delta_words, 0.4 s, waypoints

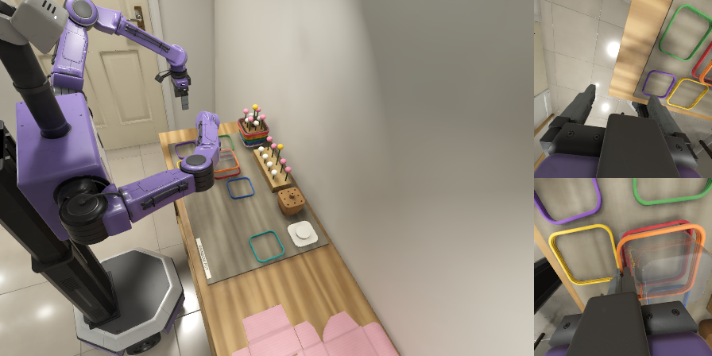R -141 923 904, 0 100 -1, 93 0 38, 4. L -294 798 1154, 0 100 0, 48 0 -88, 94. Base. Camera 989, 9 74 67, 99 -12 0

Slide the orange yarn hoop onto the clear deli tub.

R down 1 open 10 L right 0 close 40 B500500500
